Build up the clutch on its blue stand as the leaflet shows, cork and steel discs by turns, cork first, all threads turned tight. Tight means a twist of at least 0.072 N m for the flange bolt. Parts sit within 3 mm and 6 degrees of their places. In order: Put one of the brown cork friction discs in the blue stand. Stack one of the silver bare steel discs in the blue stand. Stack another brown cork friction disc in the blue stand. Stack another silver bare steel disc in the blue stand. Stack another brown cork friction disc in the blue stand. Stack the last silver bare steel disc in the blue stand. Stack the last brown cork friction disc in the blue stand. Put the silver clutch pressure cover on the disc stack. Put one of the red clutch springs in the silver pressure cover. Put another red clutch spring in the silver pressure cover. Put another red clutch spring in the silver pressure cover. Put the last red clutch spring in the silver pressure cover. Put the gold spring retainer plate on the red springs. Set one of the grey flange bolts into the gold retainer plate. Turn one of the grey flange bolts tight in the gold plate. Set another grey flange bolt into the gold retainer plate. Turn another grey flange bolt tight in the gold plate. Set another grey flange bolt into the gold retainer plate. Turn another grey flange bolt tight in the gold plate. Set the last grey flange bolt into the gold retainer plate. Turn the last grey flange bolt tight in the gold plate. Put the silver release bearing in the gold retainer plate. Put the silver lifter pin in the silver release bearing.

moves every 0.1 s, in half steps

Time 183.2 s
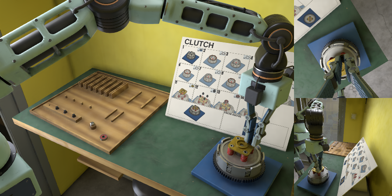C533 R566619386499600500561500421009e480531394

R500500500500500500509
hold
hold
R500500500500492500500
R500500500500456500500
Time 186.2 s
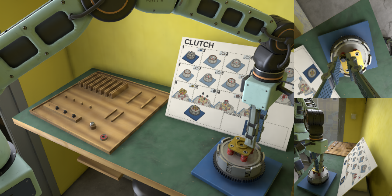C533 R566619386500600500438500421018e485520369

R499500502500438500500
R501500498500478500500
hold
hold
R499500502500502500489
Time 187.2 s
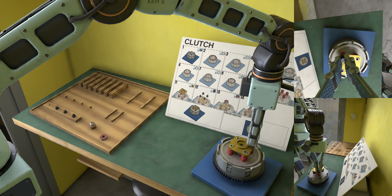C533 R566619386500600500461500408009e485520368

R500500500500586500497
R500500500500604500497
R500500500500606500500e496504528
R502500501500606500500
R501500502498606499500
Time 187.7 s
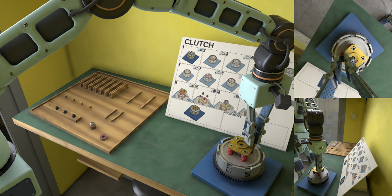C533 R566619385499600501403499476009e484521374

R501500502498606499500
R502500501500608500500
R502500501500608500500
R502500501498608499500
R502500501498608499500
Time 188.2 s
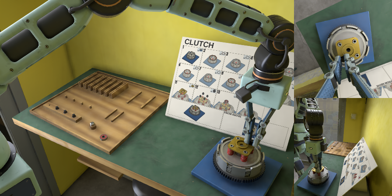C533 R566619386499600500429499570009e483522379

R502498501500608500500
R502498501500604500500
R502498501498606499500e495510526
R502498501498606499500
R502498501499608498500
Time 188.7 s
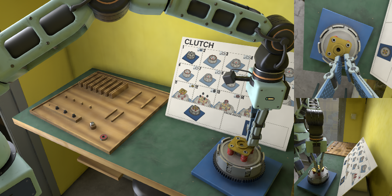C533 R566619386499600500522500598009e482525384

R502498501499608498500
R502498501498606499500
R502498501500606500500
R502498501500606500500
R502498501498606499500e494516521
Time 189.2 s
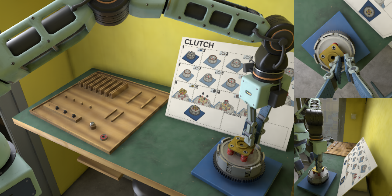C533 R566619386499600501594501533009e481527389

R500498500498608499500
R500498500499608498500
R500498500498608499500
R500498500500608500500
R500498500500602500500
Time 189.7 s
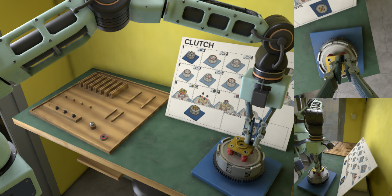C533 R566619386499600501577501437009e481531393

R500498500498562499500
R500498500498522499500
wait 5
R500496500
hold
hold
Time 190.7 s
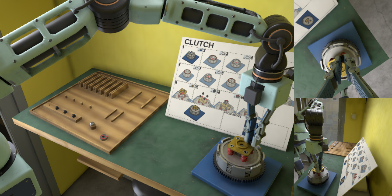C533 R566619386499600500557500418009e480532394

R500496500500500500509
hold
hold
hold
R500502500500476500500
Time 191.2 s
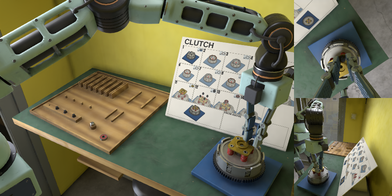C533 R566619386499600500557500418018e480532394

R500502500500432500500e501496496
R500500500502404501500
R500500500502396501500
R501500498500394500500
R500500500500394500500
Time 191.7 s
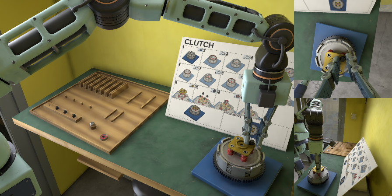C533 R566619386499600500599501487018e481529391

R500500500500394500500e501490490
R500500500500394500500
R498500499500392500500
R500498500502396501500
R500500500502394501500
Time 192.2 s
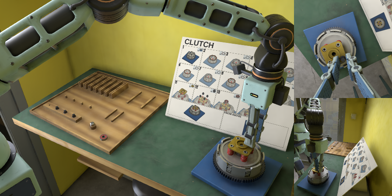C533 R566619386499600500564500577018e481525387

R500500500500394500500
R500500500500394500500e501494488
R500500500500396500500
R500500500500394500500
R500498500500394500500
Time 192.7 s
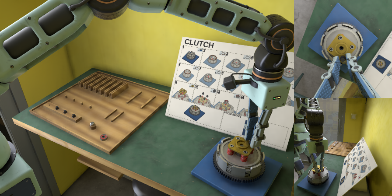C533 R566619386500600500469500595018e482523382

R501500498500396500500
R500500500500394500500
R500500500500396500500
R500500500500394500500
R500500500500392500500
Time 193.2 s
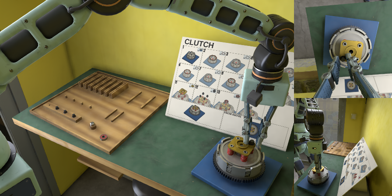C533 R566619386500600500403500525018e483521376

R500500500499394502500e504500485
R500500500501396502500
R500502500502394501500
R500500500500394500500
R499500502500394500500
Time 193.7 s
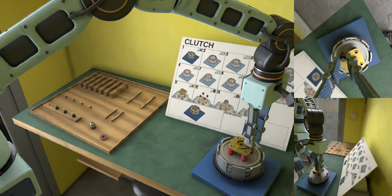C533 R566619386499600500428500431018e485520370

R500500500500420500500
R501500498500462500500
hold
hold
hold
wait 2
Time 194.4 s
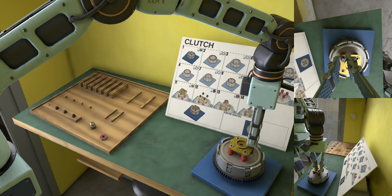C533 R566619386499600500458500409018e485520368

R500502500
hold
hold
hold
R499500502500500500488
hold
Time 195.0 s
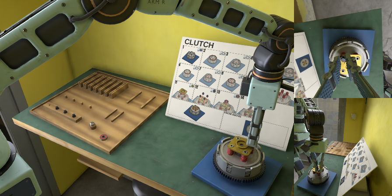C533 R566619386499600500457500410011e485520368

R500500500
hold
hold
hold
R500500500500524500500
R500500500500568500500
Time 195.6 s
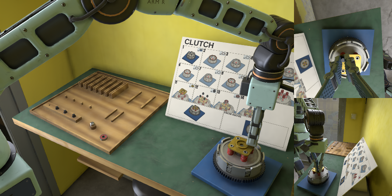C533 R566619386499600500451499413009e485520369

R500500500501598498500
R500500500501604498500e492498527
R499500502500608500500
R499500502499608502500
R501500502500606500500
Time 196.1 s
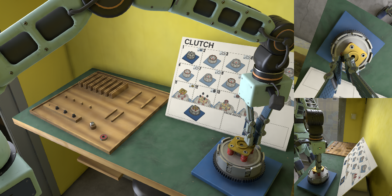C533 R566619385499600501400499492009e484521374

R501500502498606499500
R501500502498606499500
R502500501500606500500
R502498501500606500500
R502498501500606500500
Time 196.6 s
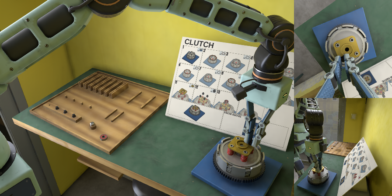C533 R565619386499600501432499573009e483522380

R502498501498608499500
R502498501498606499500e495512526
R502498501498608499500
R502498501501608498500
R502498501501608498500
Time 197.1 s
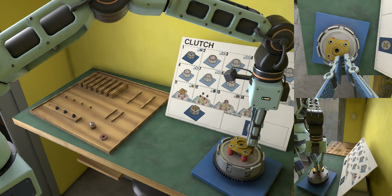C533 R565619386499600500528500596009e482525385

R502498501498606499500
R502498501498606499500
R502498501498606499500
R502498501498606499500e496516522
R500498500500606500500
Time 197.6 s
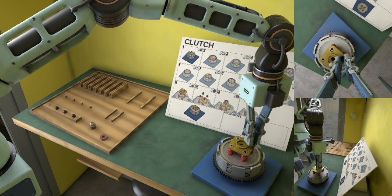C533 R566619386499600500599501517009e481528390

R500498500501606498500
R500498500498608499500
R500498500498608499500
R500498500498608499500
R500498500498584499500
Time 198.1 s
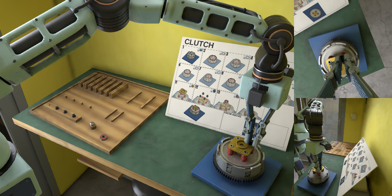C533 R566619386499600500566501425009e481531393

R500498500500538500500e495508509
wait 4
R500498500500500500500
R500496500
hold
hold
R500496500500500500509
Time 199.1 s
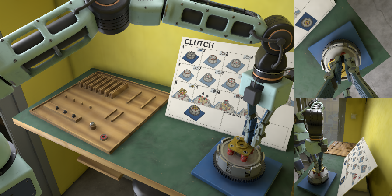C533 R566619386499600501553501415009e480533395

hold
hold
hold
R500502500500476500500
R500500500500434500500
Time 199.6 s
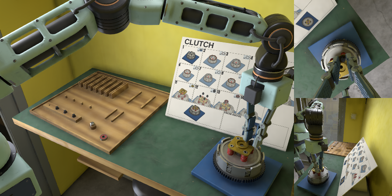C533 R566619386499600500559501419018e480532394

R500500500500404500500
R498500499500396500500
R498500499500396500500
R500500500500396500500e501490490
R500500500500394500500
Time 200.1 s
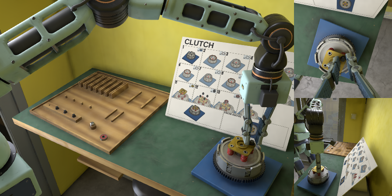C533 R566619386500600500600500501018e481528391

R500500500502392501500
R500498500502396501500
R502498501500394500500
R500500500500392500500
R500500500500394500500e502492486
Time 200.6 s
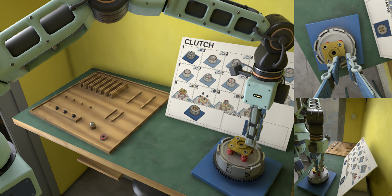C533 R566619386500600500552500586018e481525386

R501500498500394500500
R500500500500394500500
R500500500500394500500
R500500500500396500500
R500500500500396500500
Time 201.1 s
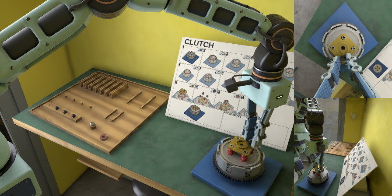C533 R566619386500600500456500590018e482522381

R500500500499392502500e504496485
R500500500499392502500
R499500502502396501500
R501500498502394501500
R501500498500396500500
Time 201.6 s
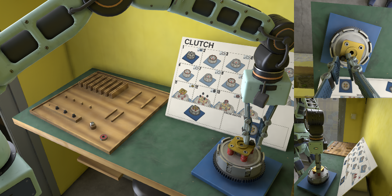C533 R566619386499600500401499510018e484521375

R500500500500394500500
R498500501500394500500
R500500500502394501500e503498484
R500500500502394501500
R500500500500420500500
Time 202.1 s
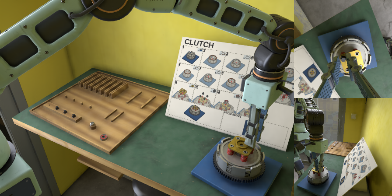C533 R566619386499600500438500421018e485520370

R500500500500460500500
hold
hold
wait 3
R500502500
hold
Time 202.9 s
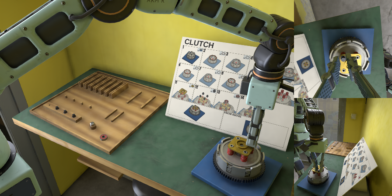C533 R566619386499600500453500412018e485520369

hold
hold
R500500500500500500488
hold
hold
hold
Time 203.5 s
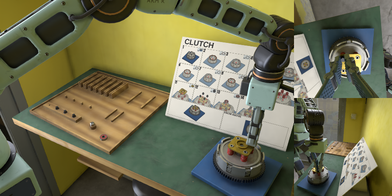C533 R566619386499600500453500412010e485520369

hold
hold
R500500500500524500500
R500500500500568500500
R500500500500596500500
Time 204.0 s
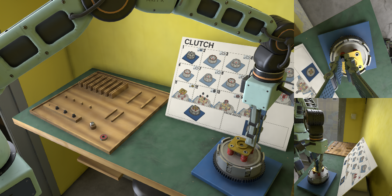C533 R566619386499600501426500433009e485520370

R500500500498606499500
R500500500498606499500
R500500500498606499500
R502500501500606500500
R502500501500608500500
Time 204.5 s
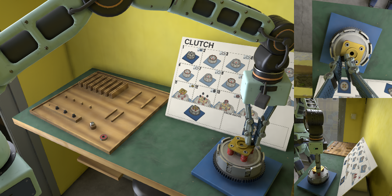C533 R566619386499600501404499527009e484521376

R502500501498608499500
R502500501498608499500e494510529
R502500501498606499500
R502500501500608500500
R502500501500608500500
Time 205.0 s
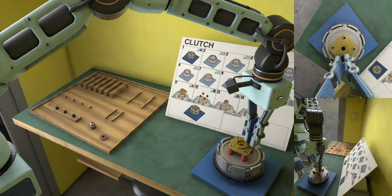C533 R566619386499600501473499596009e482523382

R502498501498608499500
R502498501498606499500
R502498501499608498500
R502498501499608498500
R502498501500606500500e496514522
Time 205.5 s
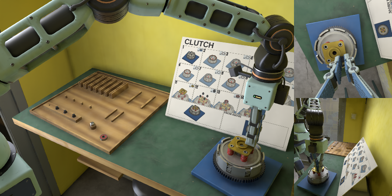C533 R566619386499600500559500581009e481525386

R502498501500606500500
R500498500498606499500
R500498500498606499500
R500498500498606499500
R500498500498608499500
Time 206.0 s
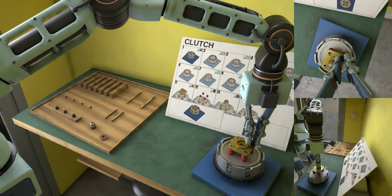C533 R566619386499600500598501482009e481529391

R500498500498606499500
R500498500500608500500
R500498500498606499500e497518518
R500498500498582499500
R500498500498538499500
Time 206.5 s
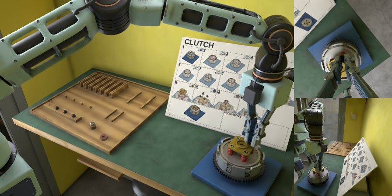C533 R566619386499600500550501413009e480533395

hold
hold
R500498500500500500500
hold
R500498500500500500509
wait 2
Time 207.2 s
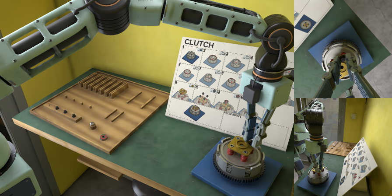C533 R566619386499600500548501412018e480533395

hold
R500502500500476500500
R500500500500434500500
R500500500500404500500
R500500500502394501500
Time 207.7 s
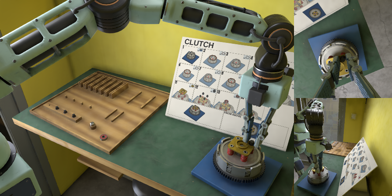C533 R566619386499600500580500440018e481531393

R500500500502392501500
R500500500500396500500e500490492
R498500499500396500500
R500500500502394501500
R501500498502394501500
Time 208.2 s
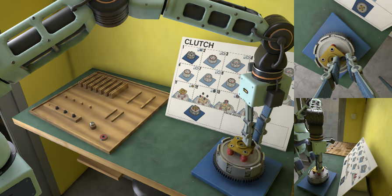C533 R566619386499600500593501536018e481528389

R501500498500394500500
R500500500500394500500
R500500500500394500500e501492488
R500500500500396500500
R499500502502394501500
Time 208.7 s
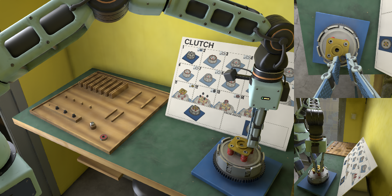C533 R566619386499600500519500598018e482525385

R500500500502394501500
R501500498500394500500
R500500500500394500500
R500500500500394500500
R501500498500396500500e502494486
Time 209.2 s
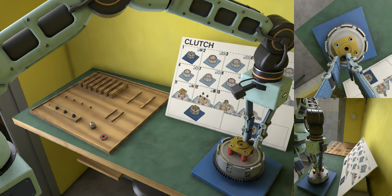C533 R566619386499600500428499569018e483522379

R500500500500394500500
R499500502500394500500
R500500500502394501500
R500500500502396501500
R502500501500394500500
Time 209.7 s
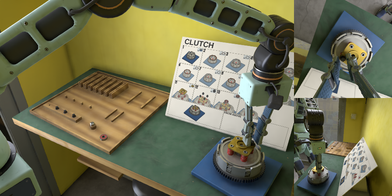C533 R566619386499600501403499475018e484520373

R500500500500394500500
R500500500500396500500
R500500500500418500500
R500500500500462500500
hold
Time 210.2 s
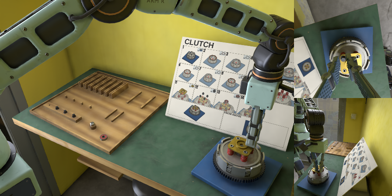C533 R566619386499600500448500414018e485520369

hold
R500500500502500501488
hold
hold
hold
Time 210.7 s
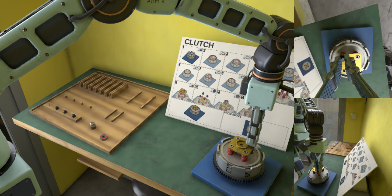C533 R566619386499600501449500414009e485520368

hold
hold
R500500500500508500500
R500500500498546499500e495500517
R500500500498588499500
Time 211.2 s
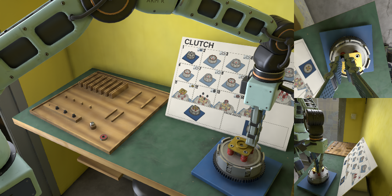C533 R566619386499600500436500423009e485520370

R500500500500606500500
R500500500500610500500
R500500500498610499500
R502500501498610499500
R502500501500610500500
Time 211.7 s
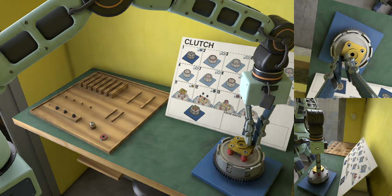C533 R566619386499600500401499515009e483521376

R502500501500608500500e496510528
R502500501498608499500
R502500501498608499500
R502500501500610500500
R502500501500608500500
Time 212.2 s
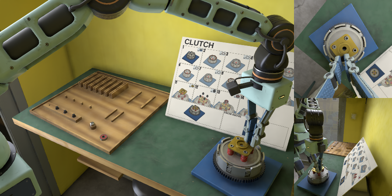C533 R566619386499600501462499593009e482523382

R502500501498608499500
R502500501498608499500
R502498501498610499500
R502498501500608500500
R500498500499608498500e495510524
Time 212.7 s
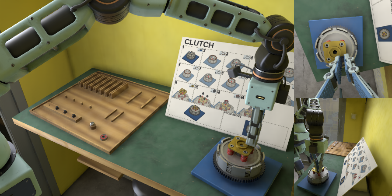C533 R566619386499600501560500580009e482526386

R500498500499610498500
R500498500498608499500
R500498500500608500500
R500498500500610500500
R500498500498608499500
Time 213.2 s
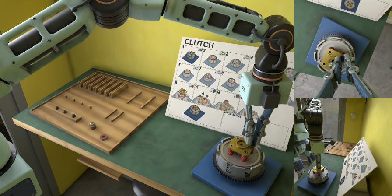C533 R566619386499600501599501490009e481529391

R500498500498590499500e496516520
R500498500500570500500
R500498500500562500500
R500498500498562499500
R500498500498560499500
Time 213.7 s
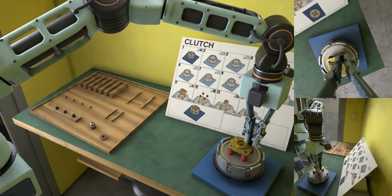C533 R566619386499600500569501427009e480532394

R500498500500556500504
R500498500500536500500
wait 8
R500496500
hold
hold
